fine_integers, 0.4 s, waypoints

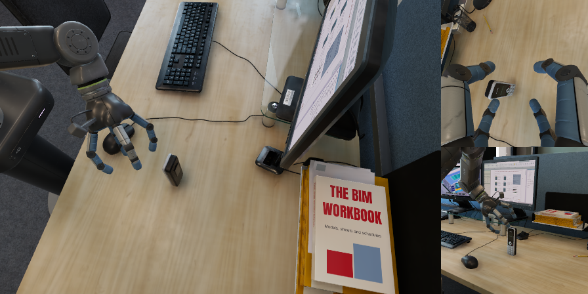R 516 -1 189, 44 -51 -74, -63 41 -66, 90, tips 0 -53 147, 53 0 147, 0 53 147, -53 0 147. Camera 756 -160 739, -7 40 -92, 97 24 3
51579,-123,18935,-12301,24889,-10414,9013,0,-5329,14672,5283,-1,14678,1,5284,14678,-5286,0,14677

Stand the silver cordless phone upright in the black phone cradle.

52133,1345,14750,-16294,19732,-13506,9070,0,-5302,14671,5327,-1,14679,1,5328,14679,-5329,0,14679
